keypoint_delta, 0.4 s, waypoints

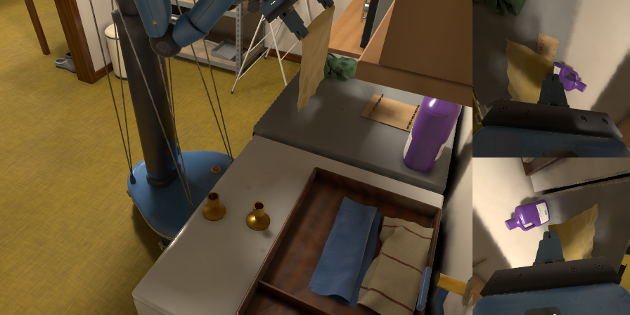R 174 452 991, 63 71 -32, -63 71 32, 2. L 279 451 1196, 63 71 -32, 63 -71 -32, 2. Base. Camera 1610, 0 67 74, 100 0 0

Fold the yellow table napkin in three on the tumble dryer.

R495533503502496498497503501 L496534503502497498497504501 B500500500
